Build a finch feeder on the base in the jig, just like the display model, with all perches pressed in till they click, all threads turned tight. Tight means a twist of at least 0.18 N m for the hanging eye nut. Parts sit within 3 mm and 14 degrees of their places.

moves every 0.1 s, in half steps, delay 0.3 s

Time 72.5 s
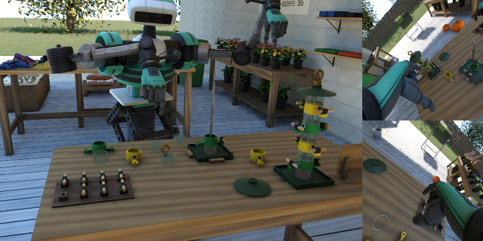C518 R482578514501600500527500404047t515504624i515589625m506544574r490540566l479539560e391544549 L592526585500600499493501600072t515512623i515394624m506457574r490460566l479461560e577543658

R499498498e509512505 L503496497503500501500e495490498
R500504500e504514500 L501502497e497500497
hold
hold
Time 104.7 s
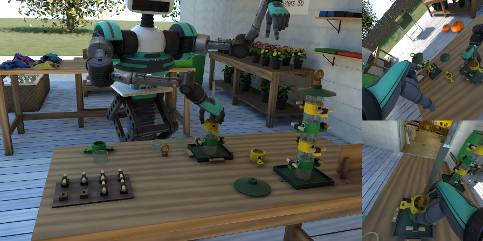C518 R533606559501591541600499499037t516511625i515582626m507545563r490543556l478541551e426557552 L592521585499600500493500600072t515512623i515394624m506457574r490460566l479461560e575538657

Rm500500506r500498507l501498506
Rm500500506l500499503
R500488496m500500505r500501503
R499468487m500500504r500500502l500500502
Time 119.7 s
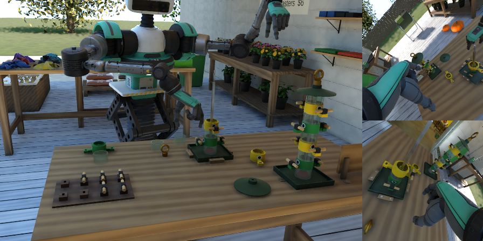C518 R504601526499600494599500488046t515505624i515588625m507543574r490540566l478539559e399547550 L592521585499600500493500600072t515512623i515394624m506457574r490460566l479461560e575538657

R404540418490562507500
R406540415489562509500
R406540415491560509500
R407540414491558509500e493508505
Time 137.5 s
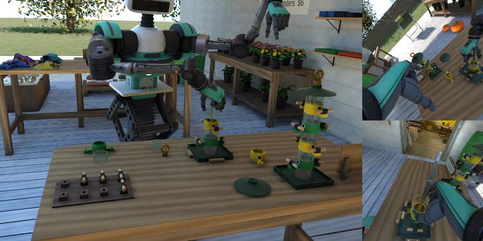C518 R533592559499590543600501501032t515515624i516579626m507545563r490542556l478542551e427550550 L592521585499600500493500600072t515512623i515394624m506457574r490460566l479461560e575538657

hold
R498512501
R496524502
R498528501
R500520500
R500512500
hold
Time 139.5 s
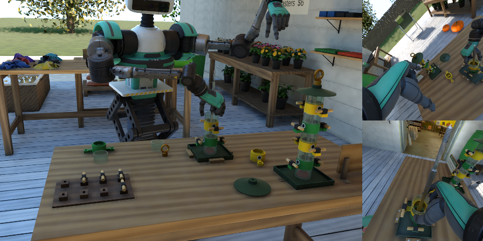C518 R533597559499590543600501501044t515507624i515587626m507544566r490541559l478540553e427553551 L592521585499600500493500600072t515512623i515394624m506457574r490460566l479461560e575538657

R500466485m500500504r500501503l500500502
R491450475500502500500r500500502
R476450471500506500500r500500502l500500502e474472490
R445460470500514500500l500500502
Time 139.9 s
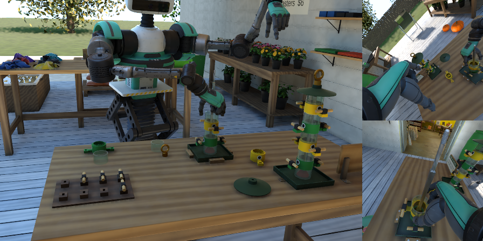C518 R533595558499590543600501501049t515503624i515591626m507544573r490540564l479539557e427552551 L592521585499600500493500600072t515512623i515394624m506457574r490460566l479461560e575538657

R407478469500520500500
R378498471500524500500
R364514479500526500500
R363526486500528500500e352492531
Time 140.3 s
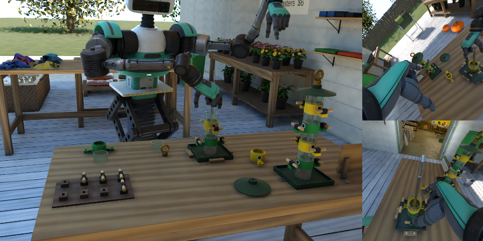C518 R523587551503590543600500492050t515502624i515591626m507544574r490540566l478539559e415547548 L592521585499600500493500600072t515512623i515394624m506457574r490460566l479461560e575538657

R365536492500528500500e358488545
R365542496502530499500e365486560
R367548500503530501500e374482571
R367550502501528502500
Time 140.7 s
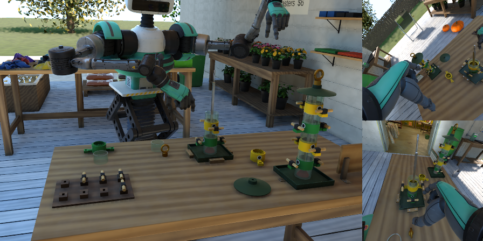C518 R495591548512591541596499473050t515502624i515591626m507544574r490540566l478539559e384546554 L592521585499600500493500600072t515512623i515394624m506457574r490460566l479461560e575538658

R371552505501526502500
R371554509500526500500
R371556511500524500500
R373556515500522500500e441456589
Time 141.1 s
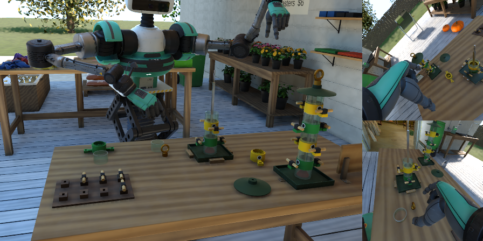C518 R468601548520590538588500453050t515502624i515591626m507544574r490540566l478539559e360541571 L592521585499600500493500600072t515512623i515394624m506457574r490460566l479461560e575538658

R374556516503522501500e453462586
R377554519503520501500
R383550521500518500500
R398540521500514500500
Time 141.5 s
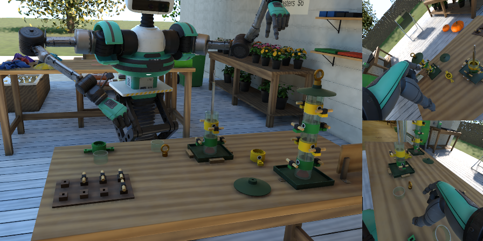C518 R442613551527590534579499439050t515502624i515591626m507544574r490540566l478539559e347532589 L592521585499600500493500600072t515512623i515394624m506457574r490460566l479461560e575538658

R425524518500510500500
R455512511501506502500
hold
R496502500
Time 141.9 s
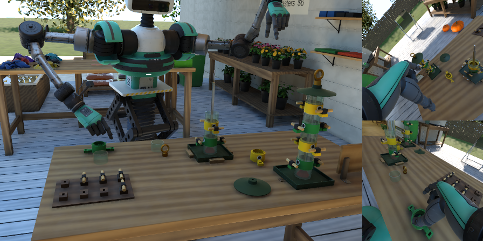C518 R422621555531590531572499430050t515502624i515591626m507544574r490540566l478539559e342529604 L592521585499600500493500600072t515512623i515394624m506457574r490460566l479461560e575538658

hold
hold
hold
hold
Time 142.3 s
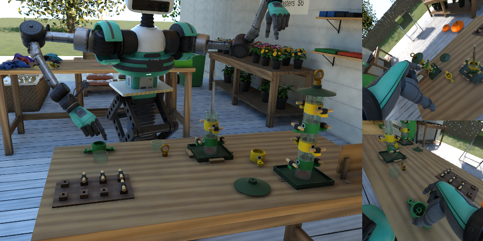C518 R419622556531590531571500430050t515502624i515591626m507544574r490540566l478539559e341528606 L592521585499600500493500600072t515512623i515394624m506457574r490460566l479461560e575538658

hold
R498516501
R496532502
R496542502
R497542499
R500534500
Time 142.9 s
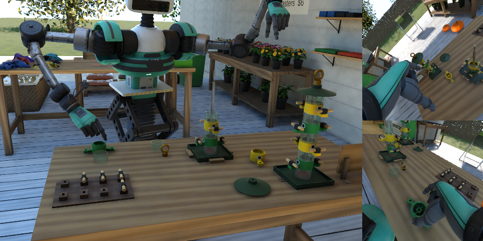C518 R419624556530590531571500430050t515502624i515591626m507544574r490540566l478539559e342530605 L592521585499600500493500600072t515512623i515394624m506457574r490460566l479461560e575538658

R500524500t500502500i500498500
R500512500t500504500i500496500
Rt500504500i500496500
Rt500504500i500496500
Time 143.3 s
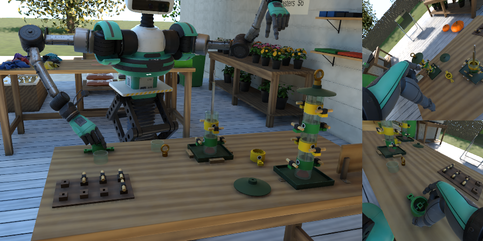C518 R419631556531590531571500430050t515502624i515591626m507544574r490540566l478539559e342534601 L592521585499600500493500600072t515512623i515394624m506457574r490460566l479461560e575538658

Rt500504500i500496500
Rt500504500i500496500
R500500500t500504500i500496500
Rt500504500i500496500
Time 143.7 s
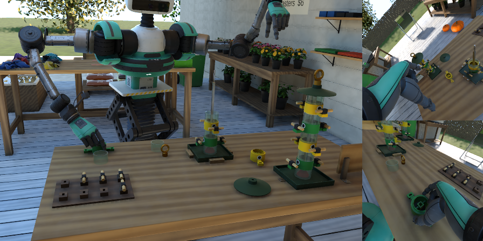C518 R419632556530590531571500430042t515508624i515586626m507544574r490540566l478539559e342534601 L592521585499600500493500600072t515512623i515394624m506457574r490460566l479461560e575538658

Ri500495500
Rt500499500i499500500
Rt500503500i500496500
Rt501509499i501492499m500500497r500500497l501500498
R500496500t501512499i501489499
R504478498m500500497r500500497l501501497
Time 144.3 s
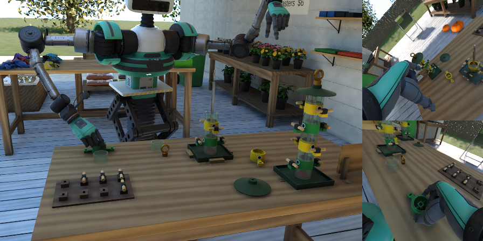C518 R419633556530590531571500430037t515510624i515581626m507544574r490540566l478539559e342534601 L592521585499600500493500600072t515512623i515394624m506457574r490460566l479461560e575538658

R511454495t501513499i501488499m500500497r500500497
R534432483m500500497r500500497l500500498
R560420471m500500497r500500497l500500498
R583418465t500512499m500500497r500500497l500500498
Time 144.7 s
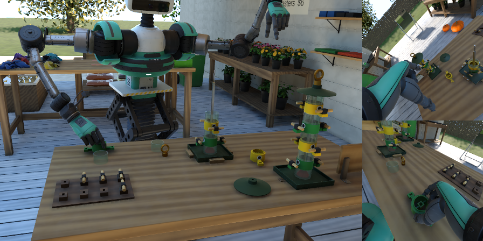C518 R419628555530590531571500430035t515512624i515580625m507544570r490540562l479540556e342532602 L592521585499600500493500600072t515512623i515394624m506457574r490460566l479461560e575538658

R594422465
R603426465m500500497r500501498l500501498
R606426468
R609428476m500500497r499501498l500501498
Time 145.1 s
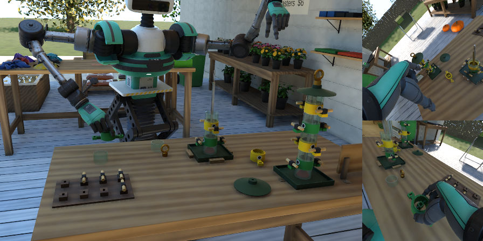C518 R434612549530590531571501430035t515512624i515580625m507544566r491540559l479540554e345527595 L592521585499600500493500600072t515512623i515394624m506457574r490460566l479461560e575538658

R609428480
R610430482
R610430486m500501499r500502499l500501499
R610430491499500498500
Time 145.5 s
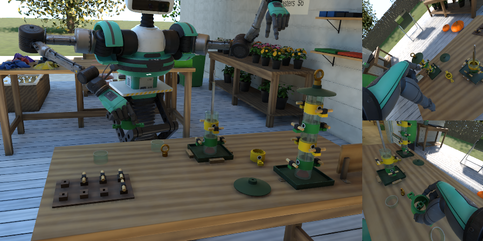C518 R457598543530590531571501430035t515512624i515580625m507544563r490541557l478541552e351533581 L592521585500600500493500600072t515512623i515394624m506457574r490460566l479461560e575538658

R609428493e581534425
R610428497
R609428500
R609428504
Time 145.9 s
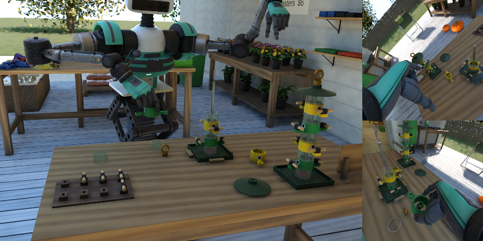C518 R479584541530590531572500430035t515512624i515580625m507545562r490543556l478542551e365543566 L592521585500600500493500600072t515512623i515394624m506457574r490460566l479461560e575538658

R608428507
R607426510
R606426512e617476468
R605424515e615466478
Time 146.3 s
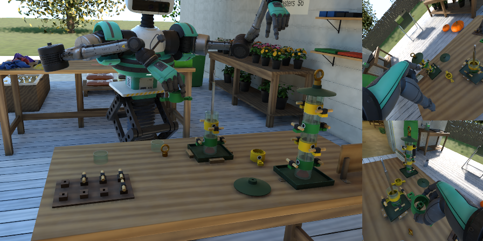C518 R502569541530590531572500430035t515512624i515580625m507545562r490543556l478542551e387545553 L592521585500600500493500600072t515512623i515394624m506457574r490460566l479461560e575538657

R603424516e611460488
R597426516
R586430517
R565446517
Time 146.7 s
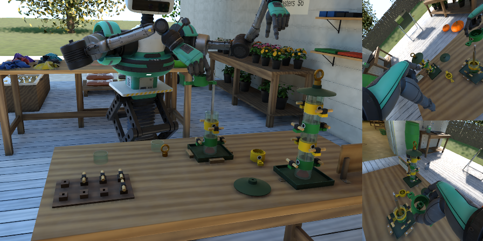C518 R524554543530590531572500430035t515512624i515580625m507545562r490543556l478542551e411539548 L592521585499600500493500600072t515512623i515394624m506457574r490460566l479461560e575538657

R543464514
R520482506
R505492502
hold
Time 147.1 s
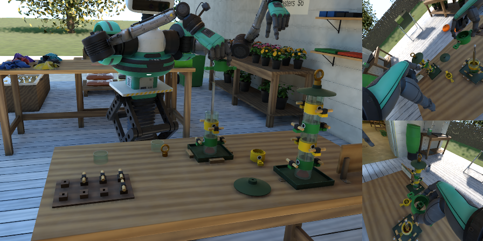C518 R539542547530590531572500430035t515512624i515580625m507545562r490543556l478542551e427532549 L592521585499600500493500600072t515512623i515394624m506457574r490460566l479461560e575538658

hold
hold
hold
hold
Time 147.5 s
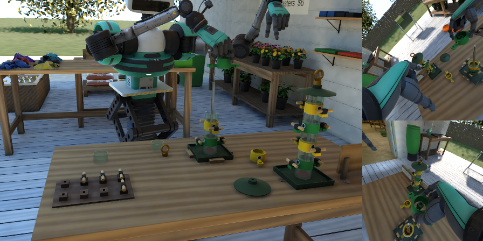C518 R539541547530590530571500430035t515512624i515580625m507545562r490543556l478542551e428532549 L592521585499600500493500600072t515512623i515394624m506457574r490460566l479461560e575538657

R489502520
R477506541501498502500
R470510555
R470516555499498503500
R479522538e481504497
R490526517e488504499
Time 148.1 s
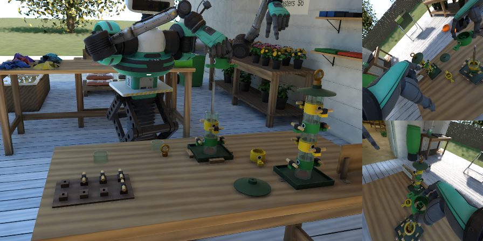C518 R536542552530590531572500430035t515512624i515580625m507545562r490543556l478542551e425533549 L592521585499600500493500600072t515512623i515394624m506457574r490460566l479461560e575538657

R498526505501500502500
R499528503
R500536500
R500548500
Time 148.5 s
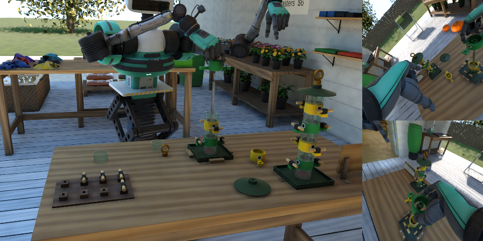C518 R533547559529591530572500431035t515512624i515580625m507545562r490543556l478542551e422534548 L592521585499600500493500600072t515512623i515394624m506457574r490460566l479461560e575538658

R500552500
R499546498
R500538500
R500538500
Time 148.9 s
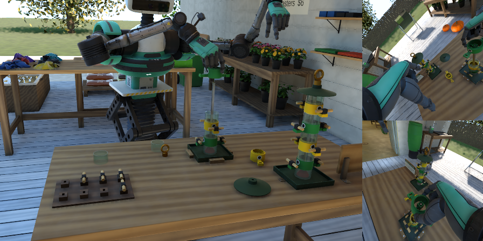C518 R533555559528591531572501431035t515512624i515580625m507545562r490543556l478542551e421539548 L592521585499600500493500600072t515512623i515394624m506457574r490460566l479461560e575538658

R500556500
R500578500e487530501
R500592500e486534502
R500590500e489536505
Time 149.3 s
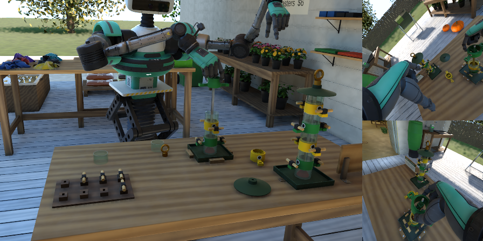C518 R533564559528591531572501431035t515512624i515580625m507545562r490543556l478542551e419543548 L592521585499600500493500600072t515512623i515394624m506457574r490460566l479461560e575538658

R500570500e493530505
R500546500
R500530500
R500522500
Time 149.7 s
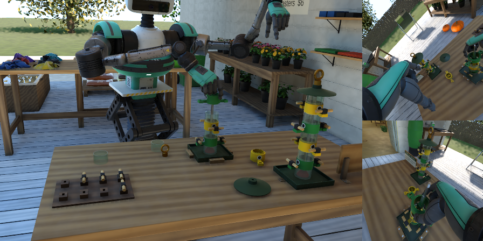C518 R533582559528591531572501431036t515512624i515580625m507545562r490543556l478542551e417550549 L592521585499600500493500600072t515512623i515394624m506457574r490460566l479461560e575538657

R500512500
hold
hold
Rt501509499i501491499
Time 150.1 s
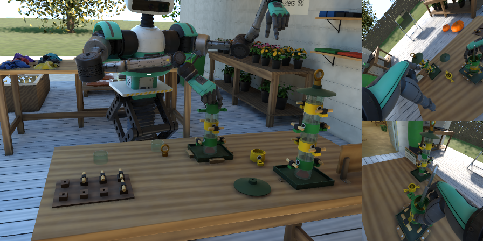C518 R533589559528591531572501431035t515512624i515580625m507545562r490543556l478542551e417553550 L592521585499600500493500600072t515512623i515394624m506457574r490460566l479461560e575538657

Rt500503500i500497500
Rt500499500i500501500
Rt500499500
Rt500499500i500502500
Rt500498500i500502500
Rt500495500i500506500m500499502r500499501l500499501
R498500501t500494500i500507500m500499506r500497503l500500503
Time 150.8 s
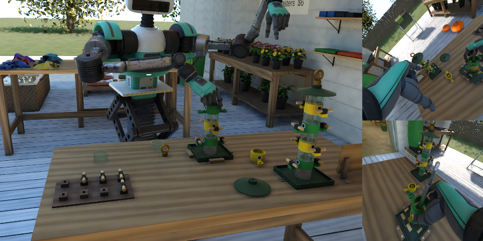C518 R533589559528591531572501431039t515510624i515582625m507545562r490543556l478542551e417553550 L592521585499600500493500600072t515512623i515394624m506457574r490460566l479461560e575538657

Rt500496500i500505500m500500507r500498506l500499504
Rm500500506l501498506
R499496498m500500506r500500503
R492478492r500500502l500500502
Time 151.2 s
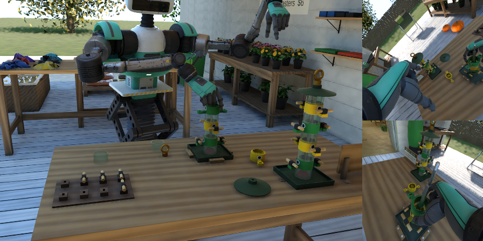C518 R533589559528591531572501431047t514504624i515589626m507544568r490540559l478542554e416553550 L592521585499600500493500600072t515512623i515394624m506457574r490460566l479461560e575538657

R487462486r500500502l500500502
R481462482498502501500r500500502
R478476479497504503500m500500501r500500502
R462500464494506507500r500500502l501499501
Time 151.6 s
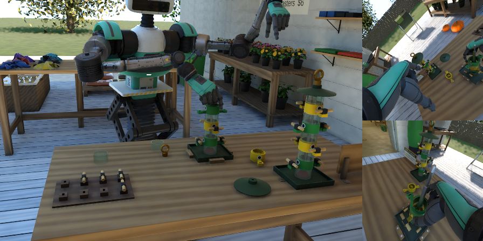C518 R531585557528591531572501431048t515504624i515589626m507544573r490540563l478540558e415551549 L592521585499600500493500600072t515512623i515394624m506457574r490460566l479461560e575538657

R447522445490510511500e458490499
R432538425485514515500t501505500i500496500m500500499l501500500e450492500
R423546414484518518500t501501500i500499500m499500500e451494504
R418548407483520521500t500504500i500496500l500500499e454496505
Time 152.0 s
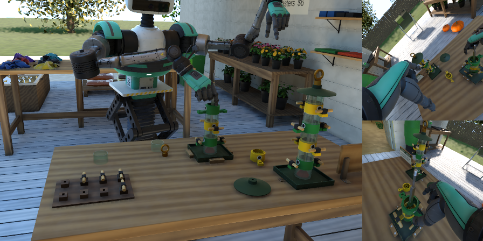C518 R524584550526593525569501427048t515504624i515589626m507544574r490540566l479539560e409549549 L592521585499600500493500600072t515512623i515394624m506457574r490460566l479461560e575538657

R419548405482520523500t500499500i500502500l500499500
R419548405483520525500
R420546404485522524500t500498500
R420546404485522524500
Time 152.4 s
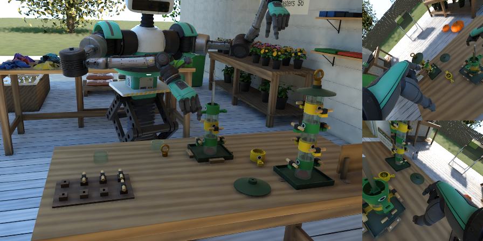C518 R507594531514598511558501419043t515507624i515586626m506544574r490540566l479539559e400548550 L592521585499600500493500600072t515512623i515394624m506457574r490460566l479461560e575538657

R419548405485520524500l500501500e488498503
R419546405486518524500e492498501
R419546405488518523500e496502502
R417548406490518522500e501510502
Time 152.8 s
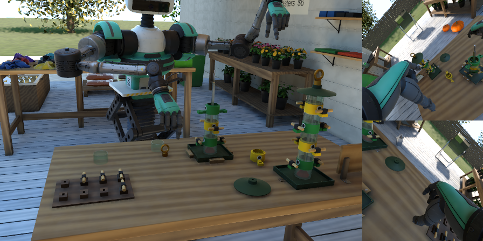C518 R490604510498600500546501411046t515505624i515588626m506544574r490540566l479539560e396549551 L592521585499600500493500600072t515512623i515394624m506457574r490460566l479461560e575538657

R418548407491516519500e503508501
R418548414493514518500e504508500
R422546423494512516500
R439536442494510511500
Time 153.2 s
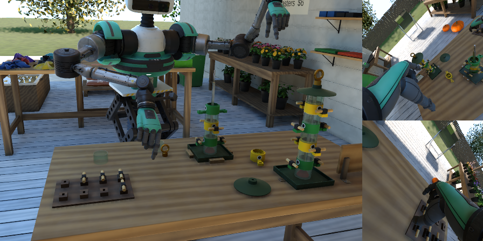C518 R472614490482598494534501406046t515505624i515588626m506544574r490540566l479539560e395549551 L592521585499600500493500600072t515512623i515394624m506457574r490460566l479461560e575538658

R459528461495506509500
R481514482
hold
hold
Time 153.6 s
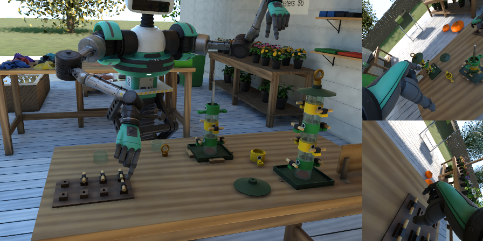C518 R458622478473596493528500404046t515505624i515588626m506544574r490540566l479539560e397552551 L592521585499600500493500600072t515512623i515394624m506457574r490460566l479461560e575538657

R501498502500502500500
hold
R500500500500500500500
R500500500
hold
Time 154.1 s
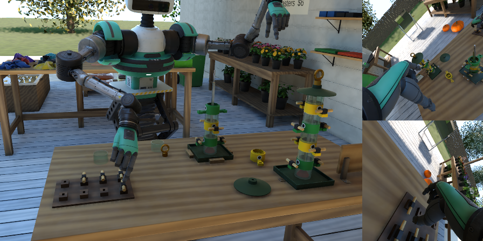C518 R458623477472596492527500404046t515505624i515588626m506544574r490540566l479539560e397552551 L592521585499600500493500600072t515512623i515394624m506457574r490460566l479461560e575538657

hold
R502522499
R502546499
R503552501
R500538500t500502500i500498500
R500520500t500504500i500496500
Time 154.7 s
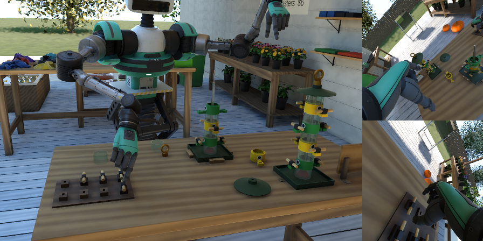C518 R458626477472596492527500404046t515505624i515588626m506544574r490540566l479539560e398554551 L592521585499600500493500600072t515512623i515394624m506457574r490460566l479461560e575538657

Rt500504500i500496500
Rt500504500i500496500
Rt500504500i500496500
Rt500499500i500501500
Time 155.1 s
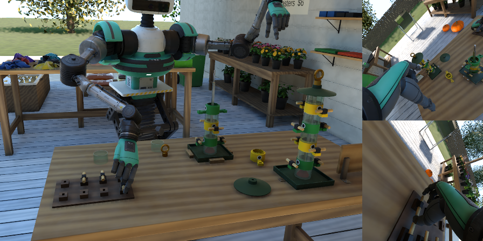C518 R458633477472596492527500404042t515508624i515586626m506544574r490540566l479539560e400556552 L592521585499600500493500600072t515512623i515394624m506457574r490460566l479461560e575538657

Rt500503500i500496500m501500499
Rt500507500i500493500m501500497r500500497l500500497
hold
R500492500t501508500i501493500m500500497r500500497
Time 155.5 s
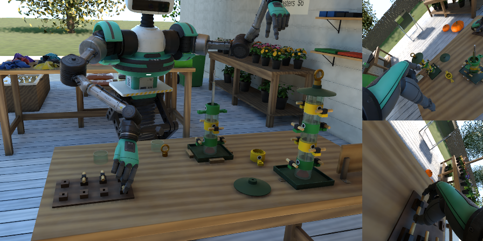C518 R458633477472596492527500404041t515509624i515584626m506544574r490540566l479539560e400556552 L592521585499600500493500600072t515512623i515394624m506457574r490460566l479461560e575538657

R500484500m500500497r500500497l501501498
R501470502m500500497r500500497l501501498
R503456503m500500497r500500497l500501498e491478495
R522438506e501472493
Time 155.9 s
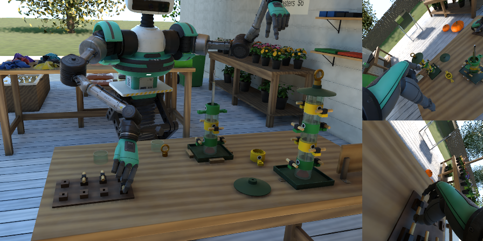C518 R458632477472596492527500404039t515510625i515583626m506544570r490540563l479539557e400556552 L592521585499600500493500600072t515512623i515394624m506457574r490460566l479461560e575538657

R545426513t500507499m500500497r500501498l500500498
R576422523
R596428534
R607436544r499501499l500501499
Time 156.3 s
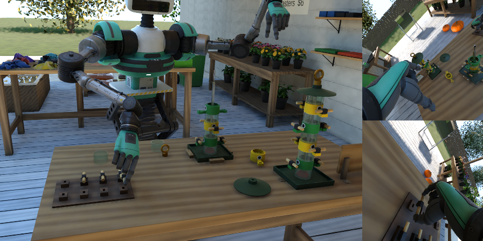C518 R461622478472596492527500404039t515510625i515583626m506544567r490540559l478541554e400551550 L592521585499600500493500600072t515512623i515394624m506457574r490460566l479461560e575538657

R609440548e576478493
R609444553
R606444556
R604446561
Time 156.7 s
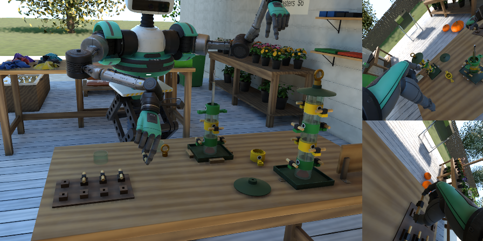C518 R481608485472596492527500404038t515510624i515583626m507544565r490541558l478541553e413548549 L592521585499600500493500600072t515512623i515394624m506457574r490460566l479461560e575538657

R603444564
R601444569e587474518
R598446573e586472526
R593448577e584474531
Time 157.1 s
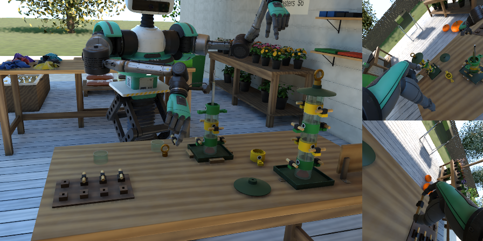C518 R502596496472596492527500404038t515510624i515583626m507544565r490542558l478542552e430544550 L592521585499600500493500600072t515512623i515394624m506457574r490460566l479461560e575538657

R589448583e580476537
R585452589e580476543
R582452593
R577460599e574474553
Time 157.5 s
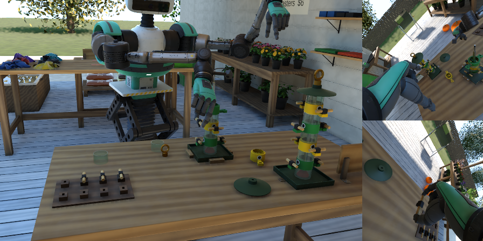C518 R523585512472596492527500404038t515510624i515583626m507544565r490542558l478542552e447539556 L592521585499600500493500600072t515512623i515394624m506457574r490460566l479461560e575538657

R569468607e565468554
R557482615e556478552
R545498618e550494548
R526524613e534512533
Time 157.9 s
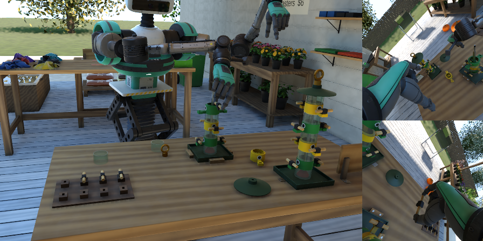C518 R539576531472596492527500404038t515510624i515583626m507544565r490542558l478542552e462533567 L592521585499600500493500600072t515512623i515394624m506457574r490460566l479461560e575538657

R507542600
R496546570
R492540541
R493522518
